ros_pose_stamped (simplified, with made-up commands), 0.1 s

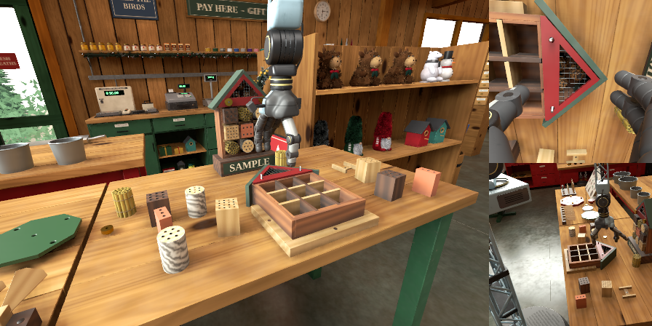R 574 -193 132, 5 -2 -100, 84 -54 6, 115, tips 0 -70 176, 30 68 178, 0 68 178, -30 124 157. Base. Camera 276 390 325, 56 -76 -33, -82 -58 -5
pose: {position: {x: 0.5740, y: -0.1926, z: 0.1317}, orientation: {x: 0.878, y: 0.478, z: 0.019, w: 0.023}}
gripper: {position: 0.1152}
thumb: {thumb_x: 0.0000, thumb_y: -0.0703, thumb_z: 0.1758}
index: {index_x: 0.0303, index_y: 0.0684, index_z: 0.1782}
middle: {middle_x: 0.0000, middle_y: 0.0682, middle_z: 0.1780}
ring: {ring_x: -0.0303, ring_y: 0.1241, ring_z: 0.1573}
base: {forward: 0.0000, left: 0.0000, turn_left: 0.000}

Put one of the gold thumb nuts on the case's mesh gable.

pose: {position: {x: 0.5647, y: -0.2015, z: 0.1316}, orientation: {x: 0.882, y: 0.471, z: 0.019, w: 0.023}}
gripper: {position: 0.1155}
thumb: {thumb_x: 0.0000, thumb_y: -0.0706, thumb_z: 0.1758}
index: {index_x: 0.0303, index_y: 0.0687, index_z: 0.1780}
middle: {middle_x: 0.0000, middle_y: 0.0686, middle_z: 0.1778}
ring: {ring_x: -0.0303, ring_y: 0.1238, ring_z: 0.1575}
base: {forward: 0.0055, left: 0.0000, turn_left: 0.007}
